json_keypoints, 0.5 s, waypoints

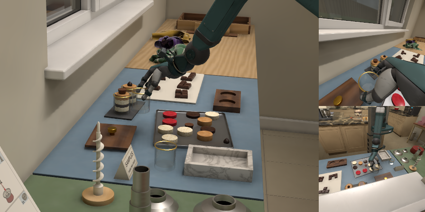R 602 -389 917, 59 13 -80, 22 -98 0, 38, tips 14 10 125, 15 82 126, 6 44 63. Camera 643 1232 1439, -6 -94 -33, -100 5 4
{"arm": {"points": [531.5, -405.0, 1012.7, 595.7, -361.1, 916.9, 608.3, -417.4, 916.9], "thumb": [14.3, 10.5, 124.5], "index": [15.3, 82.4, 125.6], "middle": [6.1, 43.9, 63.0]}}

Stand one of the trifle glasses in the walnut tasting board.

{"arm": {"points": [422.1, -499.3, 1013.7, 494.4, -478.4, 917.8, 494.1, -521.4, 917.8], "thumb": [16.3, 24.5, 123.5], "index": [16.3, 69.0, 124.6], "middle": [6.1, 44.9, 63.0]}}
